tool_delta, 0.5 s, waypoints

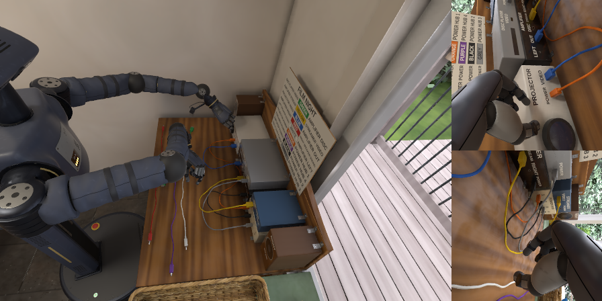R -72 799 543, -15 77 -62, 96 -3 -27, 16, tips 15 25 124, 15 69 126, 7 44 74, -10 40 66, -22 39 60. L 87 758 874, 57 78 26, -44 2 90, 16, tips 15 -26 124, 15 -68 125, 7 -44 74, -10 -40 66, -21 -39 60. Base. Camera 870, 7 74 67, 100 -9 0

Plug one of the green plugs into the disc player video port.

R510507507501500501501t500500500i500500500m500500500r500500500l500500500 L510502513499500499499t500500500i500500500m500500500r500500500l500500500 B500500500
